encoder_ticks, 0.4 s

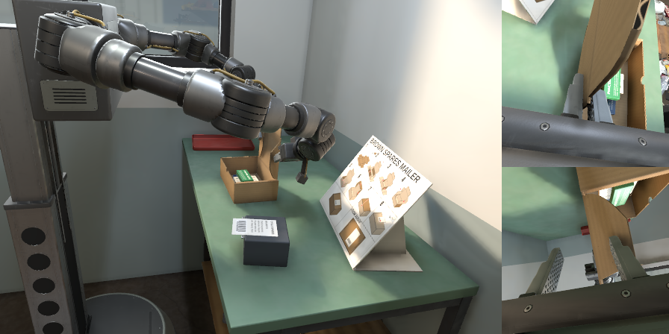R joints 75 30 -90 63 -43 41 40, 633 -120 1019, -2 85 -53, -100 -3 -1, 61. L joints 86 32 -111 77 -25 32 -120, 615 105 1020, 1 -77 -64, -100 -1 0, 8. Torso joints 856. Base. Camera 245 -1074 1407, 25 89 -38, 97 -25 6
2899,2392,1023,2762,1556,2509,2505,61,3021,2406,787,2925,1767,2415,688,8,856,0,0,2048

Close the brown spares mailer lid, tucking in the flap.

2876,2382,1057,2826,1565,2441,2542,62,3019,2411,791,2933,1769,2401,697,0,856,0,0,2048
